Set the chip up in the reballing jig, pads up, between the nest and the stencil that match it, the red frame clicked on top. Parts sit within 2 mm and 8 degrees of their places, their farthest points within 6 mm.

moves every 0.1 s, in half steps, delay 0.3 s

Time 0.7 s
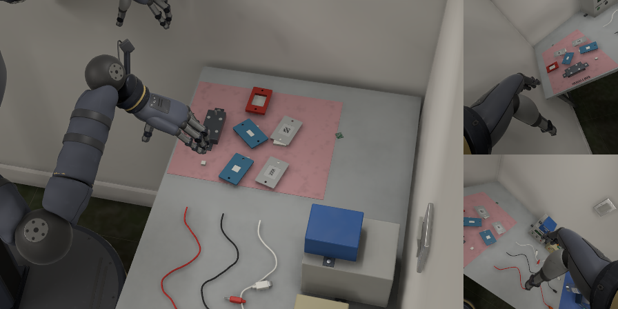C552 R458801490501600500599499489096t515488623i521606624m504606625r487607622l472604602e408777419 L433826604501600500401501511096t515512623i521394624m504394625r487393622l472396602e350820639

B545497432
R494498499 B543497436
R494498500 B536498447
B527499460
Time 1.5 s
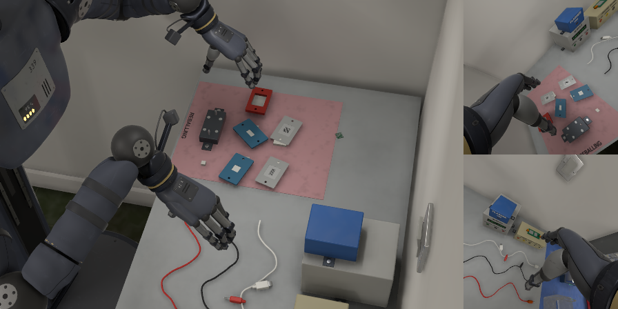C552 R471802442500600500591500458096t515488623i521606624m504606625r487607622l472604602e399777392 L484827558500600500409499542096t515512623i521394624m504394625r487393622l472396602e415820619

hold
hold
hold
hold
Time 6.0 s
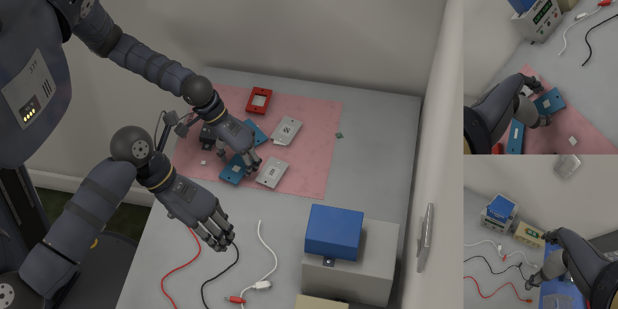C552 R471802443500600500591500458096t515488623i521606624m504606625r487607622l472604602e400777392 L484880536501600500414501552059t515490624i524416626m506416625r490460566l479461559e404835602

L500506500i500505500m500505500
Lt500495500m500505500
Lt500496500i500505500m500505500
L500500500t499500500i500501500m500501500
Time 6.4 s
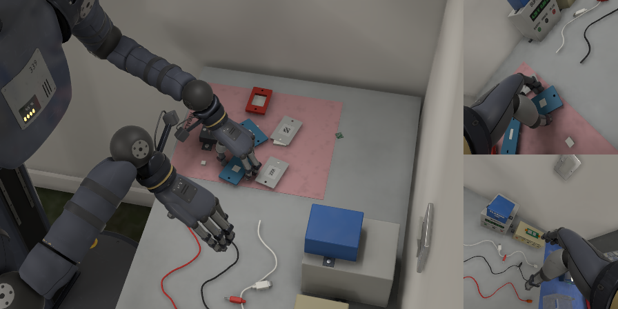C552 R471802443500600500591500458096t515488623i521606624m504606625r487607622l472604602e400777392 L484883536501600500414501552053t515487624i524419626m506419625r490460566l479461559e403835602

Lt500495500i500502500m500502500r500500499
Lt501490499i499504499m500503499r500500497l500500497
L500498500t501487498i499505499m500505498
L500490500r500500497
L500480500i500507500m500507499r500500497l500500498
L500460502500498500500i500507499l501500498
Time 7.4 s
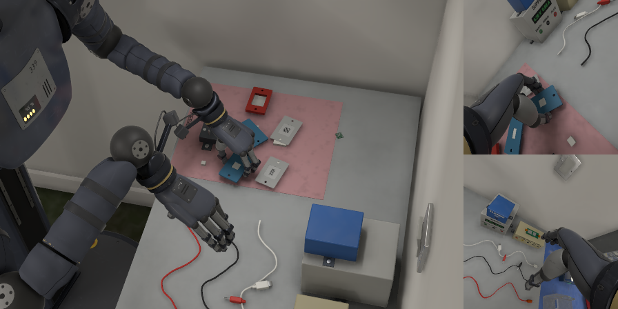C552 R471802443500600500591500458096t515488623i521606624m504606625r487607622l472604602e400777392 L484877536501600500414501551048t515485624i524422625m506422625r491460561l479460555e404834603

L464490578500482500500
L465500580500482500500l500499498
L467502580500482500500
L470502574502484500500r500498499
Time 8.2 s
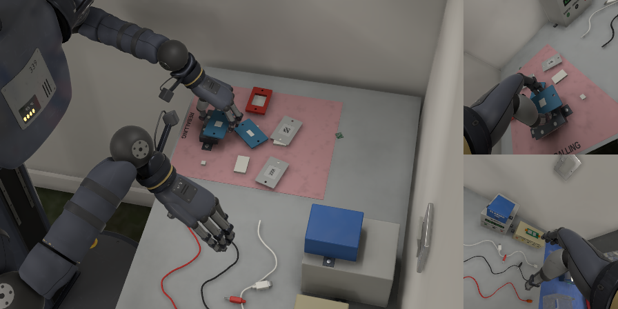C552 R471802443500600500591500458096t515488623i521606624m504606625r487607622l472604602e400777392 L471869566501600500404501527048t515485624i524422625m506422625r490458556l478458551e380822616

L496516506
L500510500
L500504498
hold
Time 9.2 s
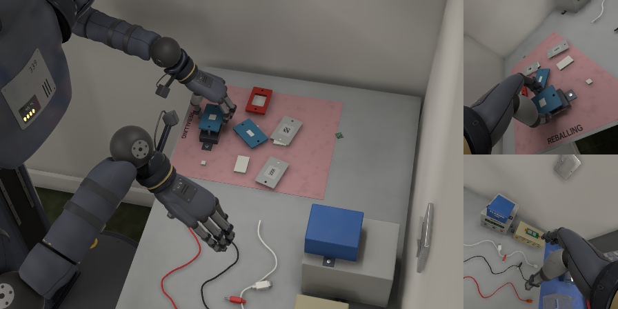C552 R471802443500600500591500458096t515488623i521606624m504606625r487607622l472604602e400777392 L469874570501600500403501523048t515485624i524422625m506422625r490458556l478458551e375820615

L498508498
L498508498
L500510500500500502500
L500512500
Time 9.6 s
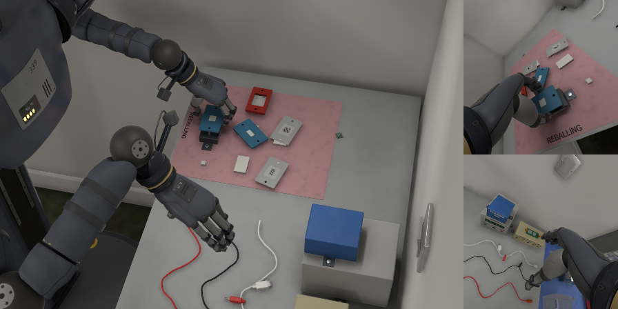C552 R471802443500600500591500458096t515488623i521606624m504606625r487607622l472604602e400777392 L469875570500600504402499521048t515485624i524422625m506422625r490458556l478458551e376822613

L500514500
L500514500
L500512498
L500508500
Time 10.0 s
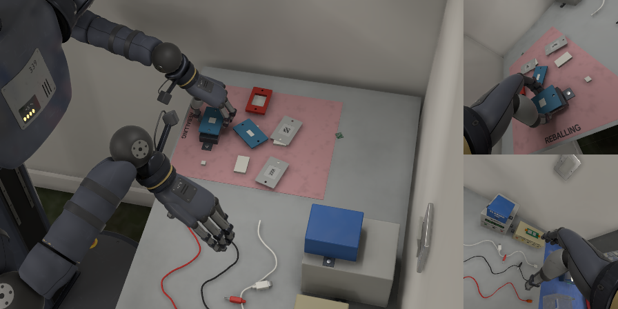C552 R471802443500600500591500458096t515488623i521606624m504606625r487607622l472604602e400777392 L469878570499600504402498521048t515485624i524422625m506422625r490458556l478458551e376823612

L500506500
hold
hold
hold
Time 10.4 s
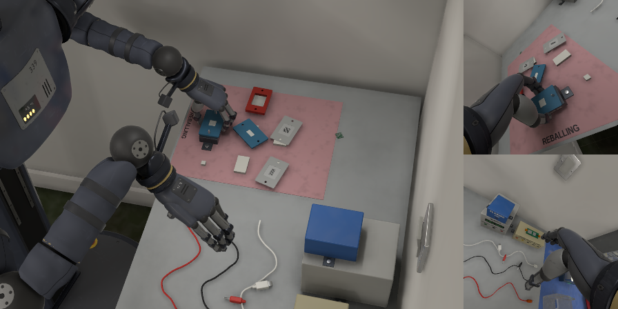C552 R471802443500600500591500458096t515488623i521606624m504606625r487607622l472604602e400777392 L469880570499600504402498521048t515485624i524422625m506422625r490458556l478458551e376824612

L500502500t501494499i500503500m500503499
Lt500501500i500501500m500501500
Lt500501500i500498500m500498500
Lt500502500i500497500m500497500
Lt500503500i500496500m500496500
Lt500504500i500496500m500496500r500501502l500501501
L500500500t500503500i500497500m500497500r500503503l500501504
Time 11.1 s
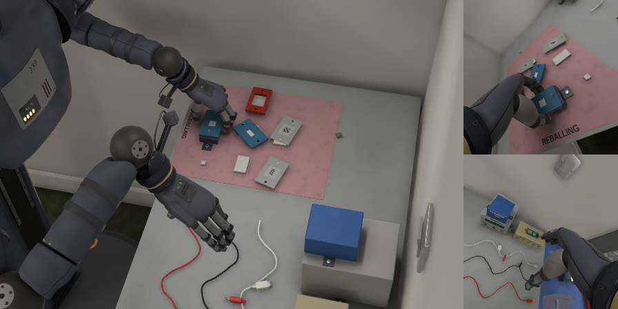C552 R471802443500600500591500458096t515488623i521606624m504606625r487607622l472604602e400777392 L469880570499600504402498521052t515488624i524421625m506421625r490458556l478458551e376824612

L500498500t500501500i500498500r500502506l500501503
L500484500r500501504l501501505
L500466500r500500503l501501504
L500454500r500500502l501501504
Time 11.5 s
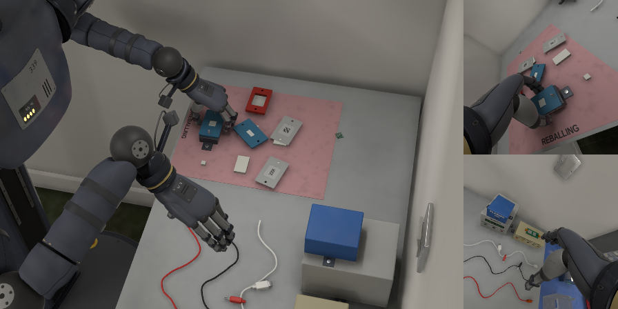C552 R471802443500600500591500458096t515488623i521606624m504606625r487607622l472604602e400777392 L469880570499600504402498521059t515491624i524417625m506416625r490460559l478460554e376824612

L500450500r500500502l500500502
L500466500r500500502l500500502
L500486500r500500502l500500501
L500498500r500500502
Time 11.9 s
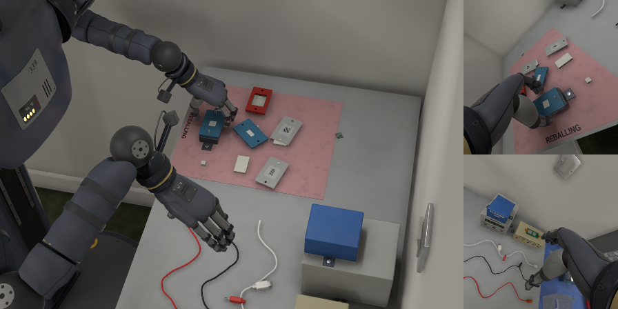C552 R471802443500600500591500458096t515488623i521606624m504606625r487607622l472604602e400777392 L469871570499600504402498521060t515491624i524416625m506416625r490460563l479461559e376822614

hold
hold
Lt501502501i499496501m500505499
Lt500508501i496489501m499518490
Lt500516500i494486501m499536470
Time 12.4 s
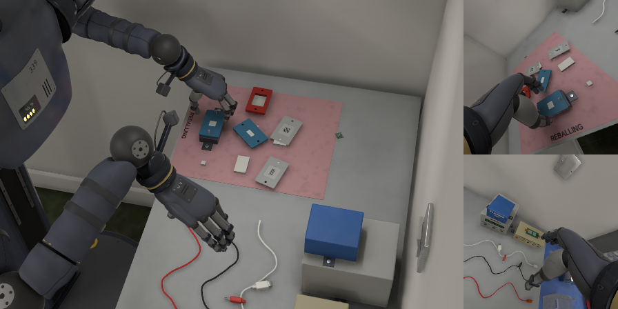C552 R471802443500600500591500458096t515488623i521606624m504606625r487607622l472604602e400777392 L469870570499600504402498521060t515491624i524416625m506416625r490460566l479461560e377822615

Lt500518498i494484498m500533456
Li495490497m501519462
hold
Lm500501493
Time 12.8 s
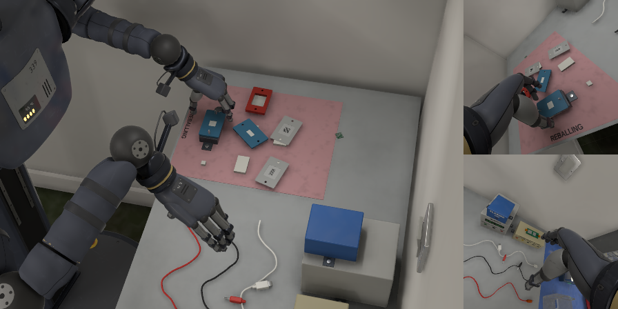C552 R471802443500600500591500458096t515488623i521606624m504606625r487607622l472604602e400777392 L469870570499600504402498521066t515506625i518400626m505452595r490460566l479461560e377822614

hold
L502500500t500497501i499503500
L510500499500498500500t500489501i499511500
L520500499500496498500i500509500
L542500498498494498500t500489500i500506498
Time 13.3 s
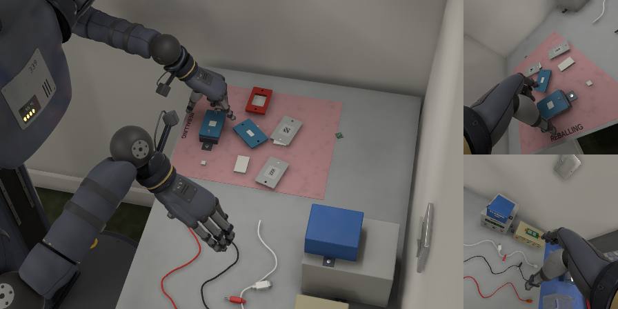C552 R471802443500600500591500458096t515488623i521606624m504606625r487607622l472604602e400777392 L469870570499600504402498521069t515512623i515399625m506457575r490460566l479461560e377822614

L562502496498490498500t500491495i500508488
L582502495496488498500t500489489i501511482
L594504495496486498500t500488483i501510484
L598504494496484498500t501489486i502509492
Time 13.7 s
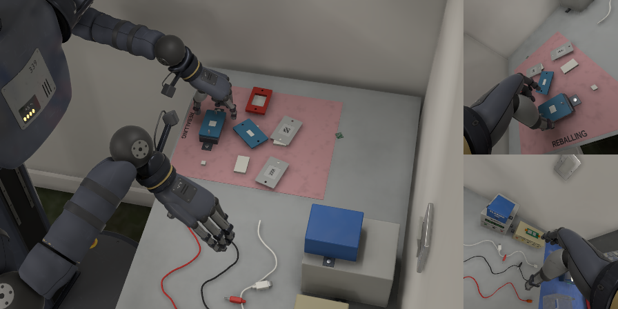C552 R470802443500600500591500458096t515488623i521606624m504606625r487607622l472604602e400777392 L476870569500600503402499518050t515499624i515411625m506457575r490460566l479461560e384826612

L600502494496484498500t501488492i501510498
L598502494496484498500t501490497i501511500
L598502494496484496500t501489499i500505500
L598502494496484496500t501494500i500502500
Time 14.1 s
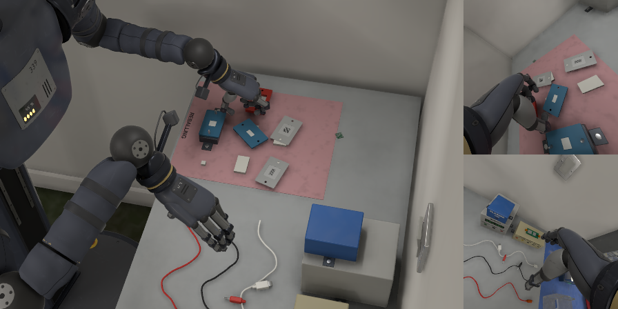C552 R471802443500600500591500458096t515488623i521606624m504606625r487607622l472604602e400777392 L495871568500600500400501507027t516483607i517426607m506457575r490460566l479461560e402833605

L600502494496484496500t500503500i500501499m500500499r500500499l500500499
L600502494496484496500t500503500i500502500m500499500r500499500l501500500
L598502494498484496500t500499500
L598502494498484496500m500500501r500500501l500500501
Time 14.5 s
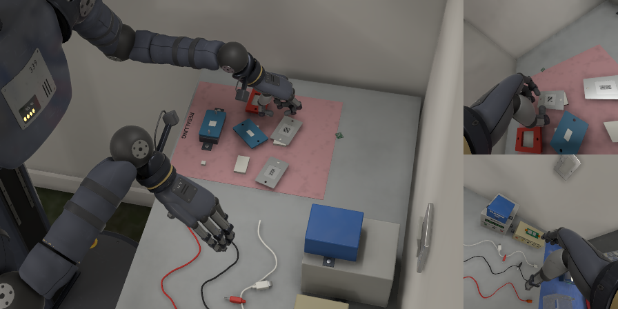C552 R471802443500600500591500458096t515488623i521606624m504606625r487607622l472604602e400777392 L517871567502600497400502495012t517472606i517433607m506457574r490460566l479461560e420835596

L596506494496484496500
L584516495496486498500t500499499i500503499m500500499r500500499l500500499
L566528496498488498500t500498500i500501500m500499500r499500500l500500499
L540536498498490498500t500499500i500502500m500500499r500500499
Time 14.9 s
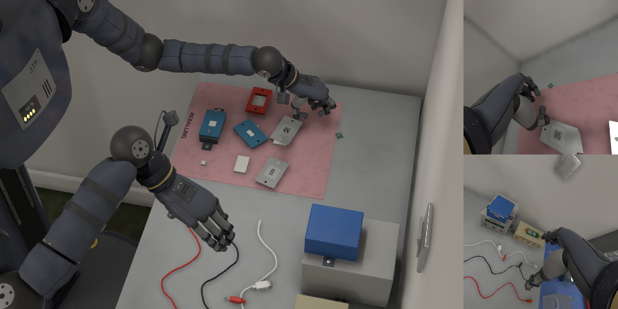C552 R471802443500600500591500458096t515488623i521606624m504606625r487607622l472604602e400777392 L538872566504600494401503484012t517473606i517434608m506457574r490460566l479461560e437833585

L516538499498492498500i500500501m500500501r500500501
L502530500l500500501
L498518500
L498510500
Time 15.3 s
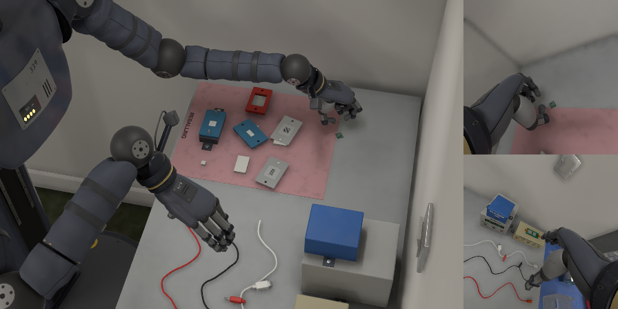C552 R471802443500600500591500458096t515488623i521606624m504606625r487607622l472604602e400777392 L550878565505600492403503475010t517471606i518436608m506456574r490460566l479461559e445830578

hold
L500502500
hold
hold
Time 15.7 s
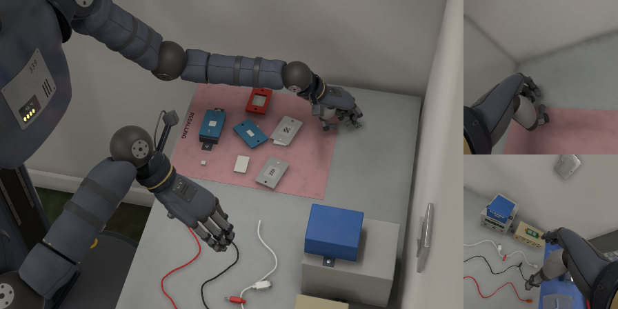C552 R471802443500600500591500458096t515488623i521606624m504606625r487607622l472604602e400777392 L550882565506600492403504474010t517471606i518435608m506457574r490460566l478461560e445830578

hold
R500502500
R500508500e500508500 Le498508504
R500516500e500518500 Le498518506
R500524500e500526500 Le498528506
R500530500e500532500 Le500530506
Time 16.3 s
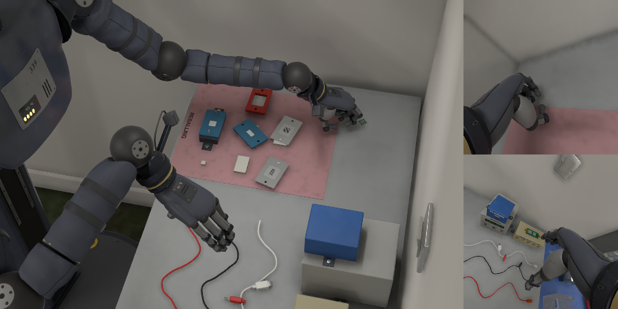C552 R471802443500600500591500458096t515488623i521606624m504606625r487607622l472604602e400777392 L550882565506600492403504474010t517471606i518435608m506457574r490460567l478461560e445831578

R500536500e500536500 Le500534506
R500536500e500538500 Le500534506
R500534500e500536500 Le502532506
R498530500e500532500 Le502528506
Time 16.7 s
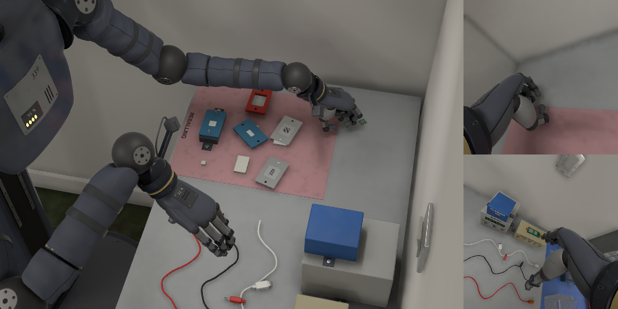C552 R471808443500600500591500458096t515488623i521606624m504606625r487607622l472604602e400784392 L550882565506600492403504474010t517471606i518435608m506457574r490460567l478461560e445837579

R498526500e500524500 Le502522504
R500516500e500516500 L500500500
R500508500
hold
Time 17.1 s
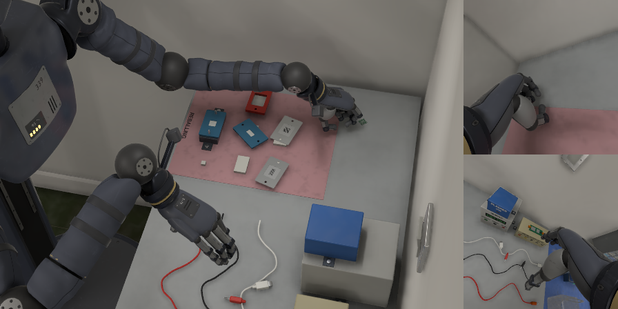C552 R471815443500600500591500458096t515488623i521606624m504606625r487607622l472604602e400791392 L550882565506600492403504474010t517471606i518435608m506457574r490460567l478461560e446844580

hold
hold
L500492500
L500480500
